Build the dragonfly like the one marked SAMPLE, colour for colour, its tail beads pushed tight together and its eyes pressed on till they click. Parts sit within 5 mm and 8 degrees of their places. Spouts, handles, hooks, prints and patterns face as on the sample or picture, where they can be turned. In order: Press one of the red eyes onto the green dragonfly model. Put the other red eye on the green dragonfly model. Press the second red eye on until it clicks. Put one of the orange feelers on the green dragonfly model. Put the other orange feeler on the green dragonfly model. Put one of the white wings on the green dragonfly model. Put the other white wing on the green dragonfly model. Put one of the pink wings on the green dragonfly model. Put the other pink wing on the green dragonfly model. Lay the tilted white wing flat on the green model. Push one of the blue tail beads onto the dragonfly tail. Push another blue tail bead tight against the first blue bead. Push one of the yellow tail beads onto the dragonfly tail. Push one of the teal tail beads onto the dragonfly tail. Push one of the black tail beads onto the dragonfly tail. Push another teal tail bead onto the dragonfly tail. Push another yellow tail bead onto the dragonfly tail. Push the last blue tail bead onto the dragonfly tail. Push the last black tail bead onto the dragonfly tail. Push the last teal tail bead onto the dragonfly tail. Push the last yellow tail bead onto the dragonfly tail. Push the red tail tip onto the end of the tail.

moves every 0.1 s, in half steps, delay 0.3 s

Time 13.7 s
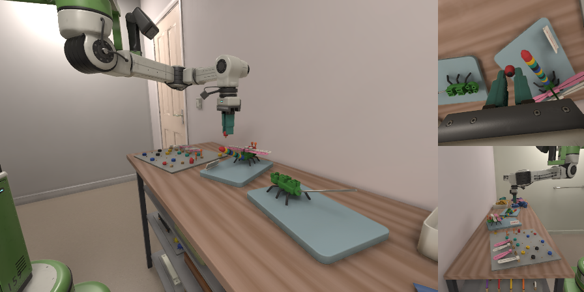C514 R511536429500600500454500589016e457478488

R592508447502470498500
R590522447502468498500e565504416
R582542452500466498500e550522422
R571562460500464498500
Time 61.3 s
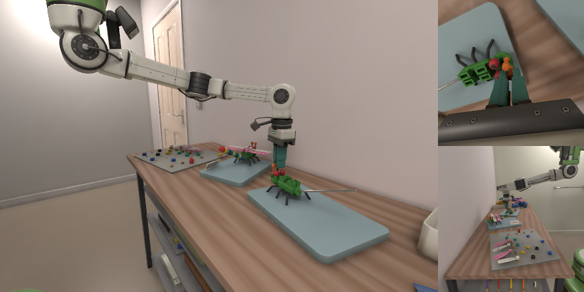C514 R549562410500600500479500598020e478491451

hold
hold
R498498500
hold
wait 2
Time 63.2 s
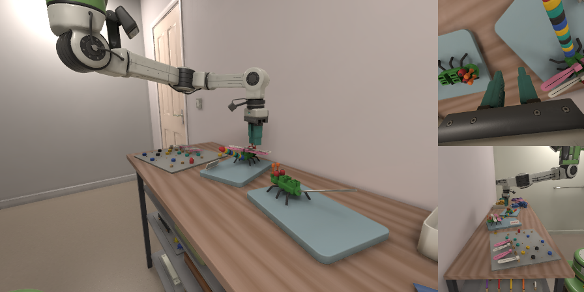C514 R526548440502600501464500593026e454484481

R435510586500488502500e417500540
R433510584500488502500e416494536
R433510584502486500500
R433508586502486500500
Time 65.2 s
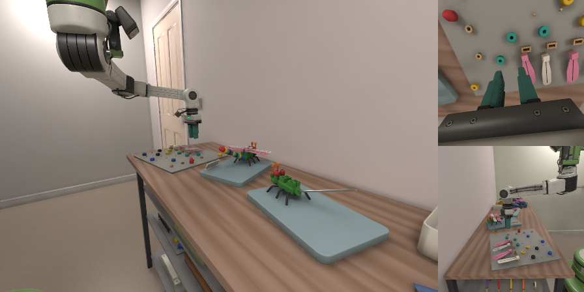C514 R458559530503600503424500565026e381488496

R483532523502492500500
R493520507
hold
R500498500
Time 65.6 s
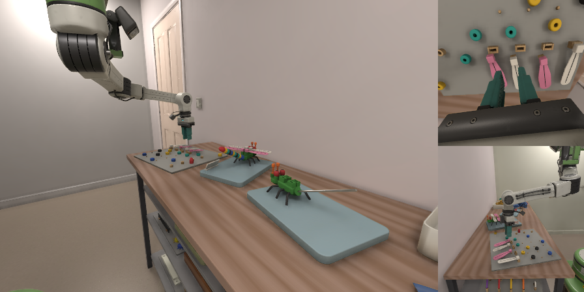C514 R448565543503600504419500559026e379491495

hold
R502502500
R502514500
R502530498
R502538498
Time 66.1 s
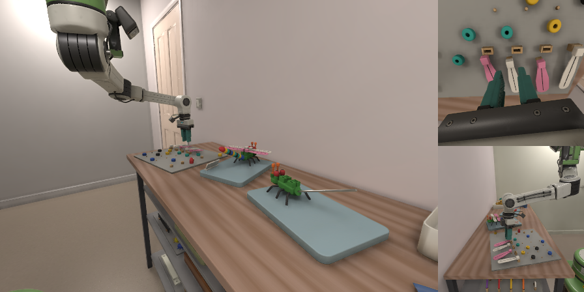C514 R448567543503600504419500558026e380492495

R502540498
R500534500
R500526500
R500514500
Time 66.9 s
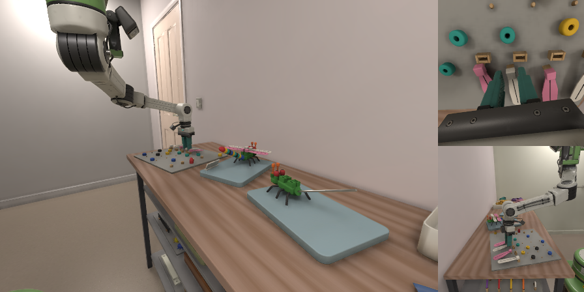C514 R448578543503600504419500558026e382498494

hold
hold
hold
R500498498500500500496
R500498500500500500496
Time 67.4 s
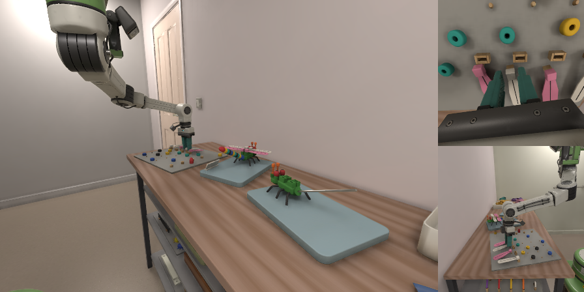C514 R448579543503600504419500558024e382498494

R500498500500500500496
R500500500500500500496
R500500500500500500496
hold
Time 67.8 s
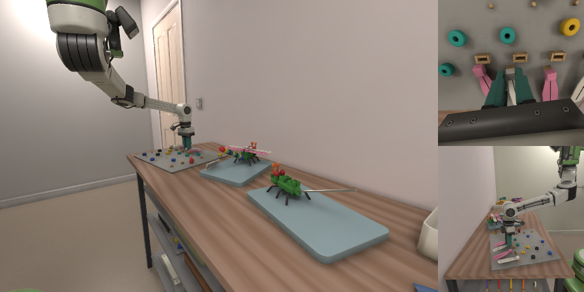C514 R448578543503600504419500558016e382498494

R500500500500500500496
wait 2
R500480498e495484505
R501456496e489474506
R509428489e487462508
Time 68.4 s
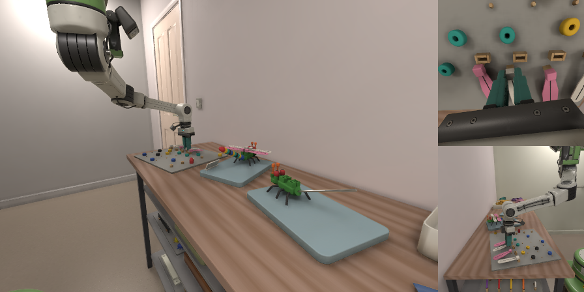C514 R448578543503600504419500558015e382498494

R520416473e487456508
R536420453e491458507
R549434433e503468508
R560452421500508498500e509476507
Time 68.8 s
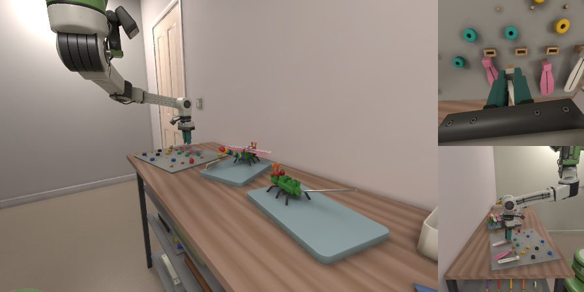C514 R450565540503600505419499558015e380491495

R563466415502514498500e519484507
R564478412502516498500e525492507
R566484412502514498500e535496507
R566488410502510498500e541500506
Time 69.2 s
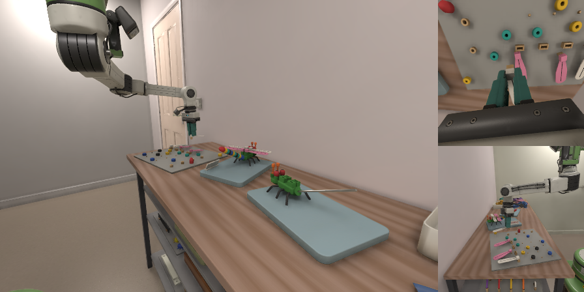C514 R462554524504600505422500562015e382485497

R566488410502510498500e547502506
R566488410502510498500e557496506
R566490410502510498500
R566490410502510498500
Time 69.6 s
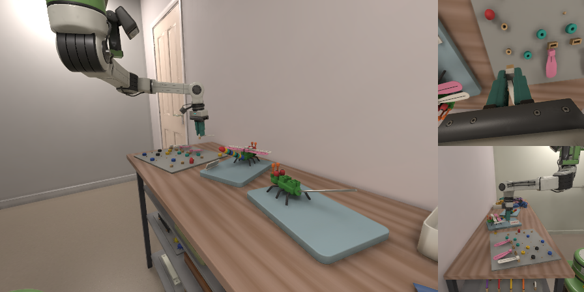C514 R476551505506600507427500569015e390485498

R566490410500510498500e574502498
R566490410500508498500e578496495
R566488412502508498500e583498490
R566488410502510498500e587498486
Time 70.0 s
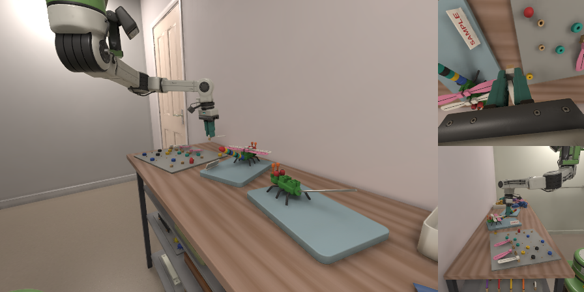C514 R492549483508599507433500574015e405485499

R566488410502510498500e586498482
R566488410501510496500e589496475
R566490410502510498500e589494471
R566490410502510498500e592498463
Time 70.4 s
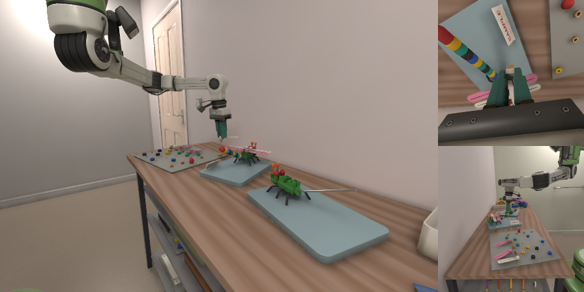C514 R505546466510599508438500578015e424484495

R566488410502510498500e587496460
R566488412501510496500e586494454
R566488412501510496500e582494450
R566488410499508496500e583494442
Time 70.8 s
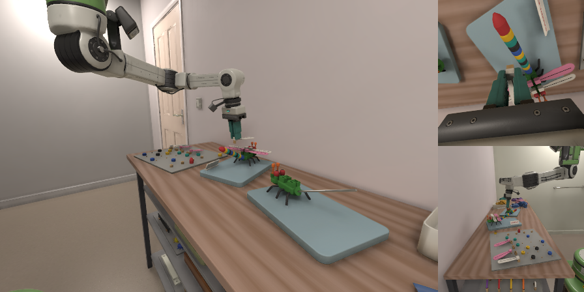C514 R520544444512599508445500583015e444483488

R566488410500508498500e580494436
R566490410502510498500e577494431
R566492410501510496500e574492425
R566498410501510496500e568496422
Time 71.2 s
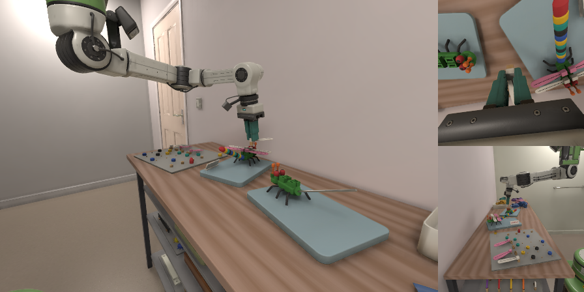C514 R535542424514599508450500587015e461481475

R564506412501512496500e561502419
R556528422501512496500e550510424
R546546437501512496500
R529552464
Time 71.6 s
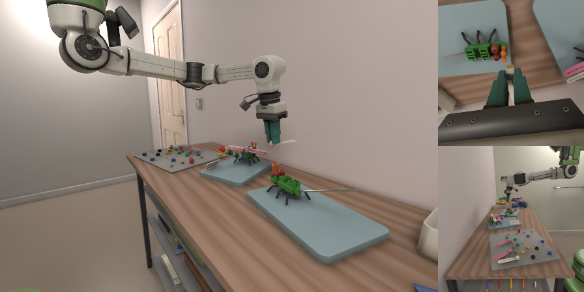C514 R547542407516598508456500590015e476481458

R512542486500506498500
R500524498
R498508500
hold
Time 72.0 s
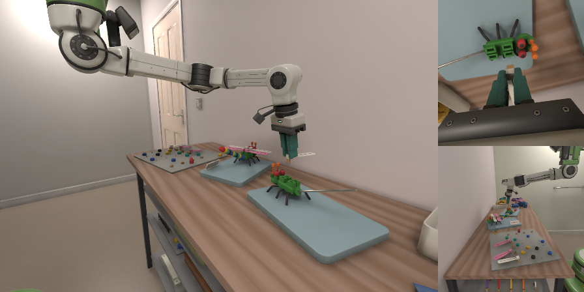C514 R554552398519598508462500593015e481485448

R500500500
R500500500
R500512500500500498500
R500524500
R498530500498500498500
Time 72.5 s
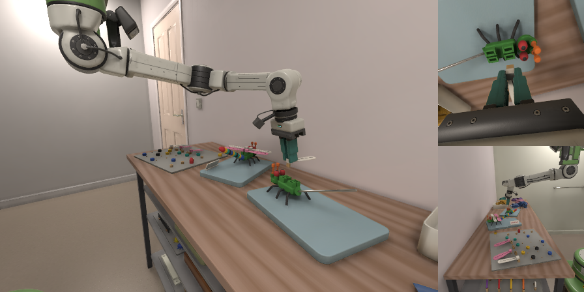C514 R554553398519598507463500593015e481486448

R500526500
R500520500
R500514500
R500510500
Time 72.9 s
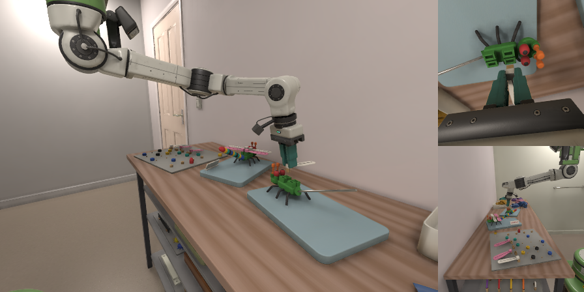C514 R554558398520598506463502593015e480490448

R500510500
R498512500
R498514500
R500518500
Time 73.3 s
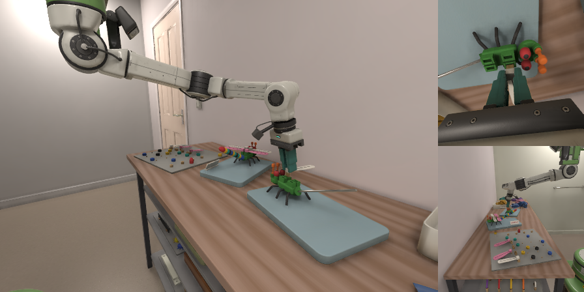C514 R554561398520598506463502593015e480491448

R500520500
R500516500
hold
hold
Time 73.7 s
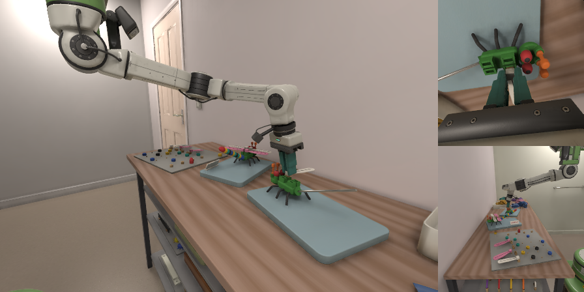C514 R554564398520598506463502593015e480493447

R500504500e502494500
R500500500500500500510
R500500500500500500503
hold
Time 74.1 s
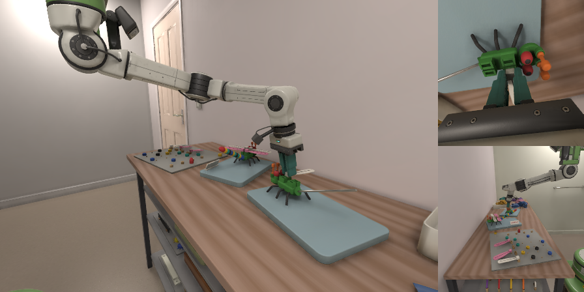C514 R554564398520598506463502593015e480493447

hold
hold
hold
hold
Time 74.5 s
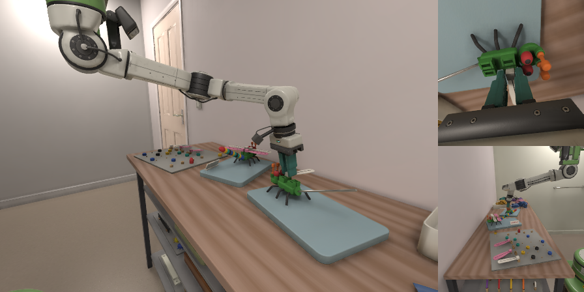C514 R554564398520598506463502593018e480492447

R500478498
R498454500500500500509
R491428511
R479416525
R460424548e470458563
R443446569e456464577
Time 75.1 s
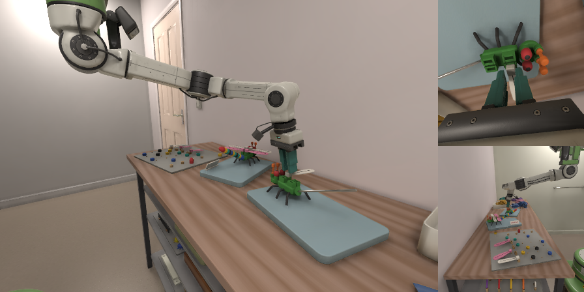C514 R553558398520598506463502593018e480488450

R433470584500494502500
R429490587500490502500
R427504587500488502500
R428510589500490502500e421502572
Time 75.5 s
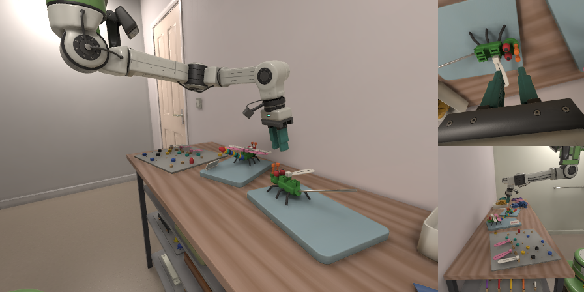C514 R544544410521598506462502593027e471482465

R428512589500492502500e420502564
R427514587500494502500e414504561
R427516587498494502500e409506555
R429514587498494502500
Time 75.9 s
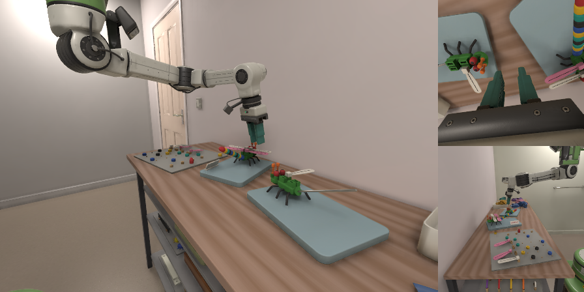C514 R527544432519598508455501589027e454483481

R429514587500494502500
R429514587500494502500e404504536
R427514587500492502500e403500530
R427514587500492502500e402500524
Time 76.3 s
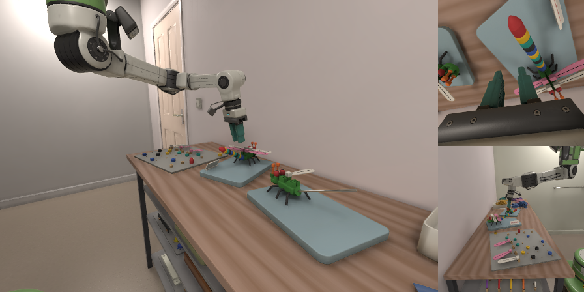C514 R514547448518598508451502587027e433484492

R429514587500494502500e402504518
R429514587500494502500e407502511
R429514587500492502500e406498507
R429512587500492500500e409500501
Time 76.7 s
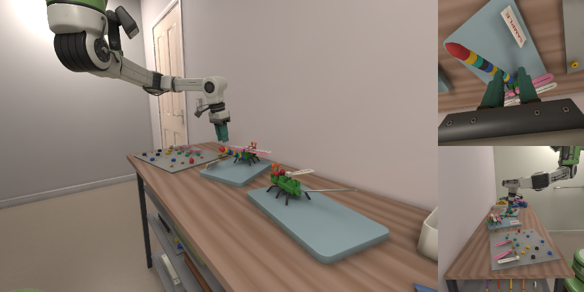C514 R498551467517598509447501585027e412485498

R427512587500494502500e411502496
R427514587500494502500e418498493
R430514589500494502500e426498490
R430514589500494500500e432500487
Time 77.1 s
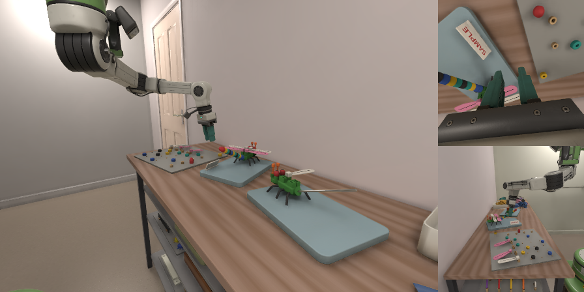C514 R481554488515598510442501582027e392485498

R429514587498492500500e435504485
R427514587500492502500e445502485
R429514587500494502500e451504485
R429514587500494502500e460506485
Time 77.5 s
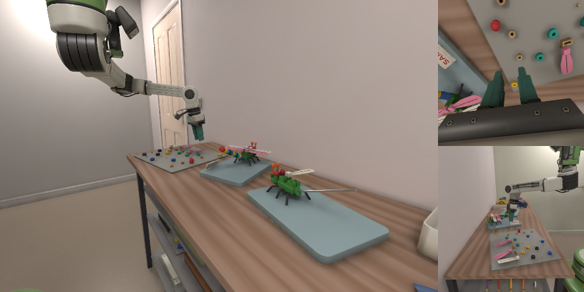C514 R468557505514598510439501579027e377485496

R429514587500494500500e466506487
R427512587500494500500e470504488
R427512587500492502500e479502491
R429514587500492502500e487504494
